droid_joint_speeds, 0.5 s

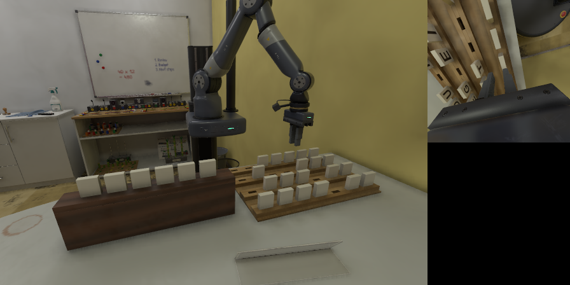R joints -42 46 94 0 40 -52, 381 290 111, 0 -1 -100, -100 -9 0, 21. Torso joints 534. Base. Camera 1018 -149 359, -93 17 -32, 19 98 -3

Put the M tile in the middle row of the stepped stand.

[-0.19, 0.17, -0.16, 0.00, -0.01, 0.18, 0.81, 0.000, 0.000, 0.000, 0.000]
